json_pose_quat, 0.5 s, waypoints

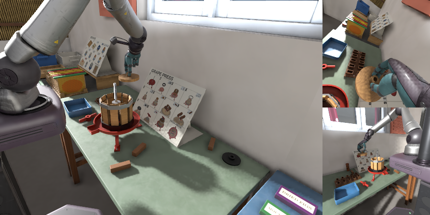R 525 196 272, -5 2 -100, 33 94 0, 18, tips 15 29 124, 23 62 125, 6 62 124, -10 42 56, -22 41 51. Base. Camera 64 -661 569, 56 69 -46, 79 -61 5
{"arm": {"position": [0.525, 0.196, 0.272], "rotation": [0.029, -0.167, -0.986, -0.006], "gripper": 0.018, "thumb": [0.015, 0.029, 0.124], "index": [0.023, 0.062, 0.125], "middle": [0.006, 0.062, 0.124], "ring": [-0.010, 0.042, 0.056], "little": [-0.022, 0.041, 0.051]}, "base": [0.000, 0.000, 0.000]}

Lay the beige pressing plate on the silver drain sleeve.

{"arm": {"position": [0.413, 0.101, 0.332], "rotation": [0.033, -0.009, -0.999, 0.000], "gripper": 0.003, "thumb": [0.017, 0.039, 0.122], "index": [0.023, 0.055, 0.123], "middle": [0.006, 0.060, 0.124], "ring": [-0.011, 0.043, 0.056], "little": [-0.022, 0.042, 0.050]}}
